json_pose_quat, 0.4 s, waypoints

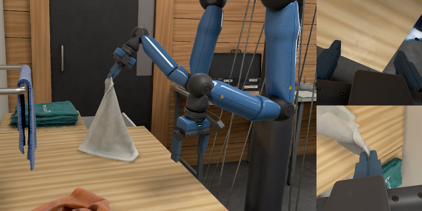R 465 -386 1130, 57 -2 -82, 82 0 57, 5. L 342 209 981, 4 -15 -99, -96 -28 0, 94. Base. Camera 789 1177 1384, -32 -92 -23, -95 32 4
{"right": {"position": [0.465, -0.386, 1.130], "rotation": [0.218, 0.678, 0.673, 0.201], "gripper": 0.005}, "left": {"position": [0.342, 0.209, 0.981], "rotation": [0.046, 0.798, -0.598, 0.061], "gripper": 0.094}, "base": [0.000, 0.000, 0.000]}

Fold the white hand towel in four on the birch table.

{"right": {"position": [0.465, -0.362, 1.130], "rotation": [0.219, 0.678, 0.672, 0.203], "gripper": 0.000}, "left": {"gripper": 0.093}, "base": [0.000, -0.023, 0.000]}
